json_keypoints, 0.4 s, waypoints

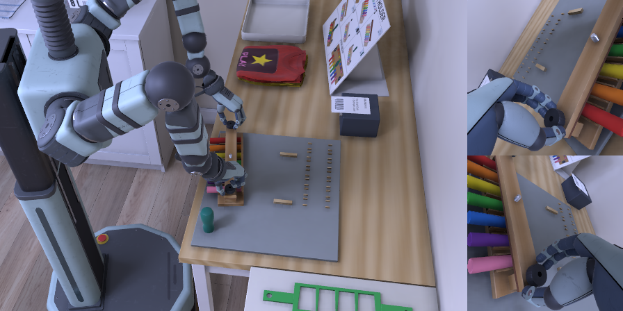R 412 -138 851, 0 0 -100, 84 54 0, 34, tips 12 16 104, 20 63 106, 5 63 105, -8 34 56. L 436 113 852, 0 0 -100, -90 45 0, 20, tips 12 -22 104, 20 -55 105, 5 -54 105, -8 -34 49. Base. Camera 379 -1062 1908, 4 70 -71, 100 -9 -4
{"right": {"points": [412.1, -137.3, 971.2, 389.0, -152.4, 851.2, 434.9, -123.0, 851.1], "thumb": [12.3, 15.6, 104.4], "index": [20.2, 62.8, 105.6], "middle": [5.2, 62.5, 105.4], "ring": [-8.1, 33.9, 55.6]}, "left": {"points": [435.6, 113.3, 971.6, 417.8, 122.1, 851.6, 453.7, 104.3, 851.7], "thumb": [12.4, -22.0, 104.5], "index": [20.4, -54.8, 105.4], "middle": [5.4, -54.4, 104.9], "ring": [-8.5, -33.9, 49.4]}, "base": [0.0, 0.0, 0.000]}

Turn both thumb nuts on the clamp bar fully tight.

{"right": {"points": [414.5, -137.3, 970.5, 391.7, -151.8, 850.6, 437.0, -123.7, 850.4], "thumb": [12.4, 16.6, 104.4], "index": [20.2, 61.3, 105.5], "middle": [5.2, 61.6, 105.5], "ring": [-8.1, 33.9, 55.7]}, "left": {"points": [435.8, 112.9, 971.8, 424.7, 118.4, 851.8, 447.1, 107.2, 851.8], "thumb": [15.3, -43.9, 97.5], "index": [18.3, -45.4, 102.6], "middle": [5.1, -45.5, 101.1], "ring": [-8.5, -34.8, 48.3]}}
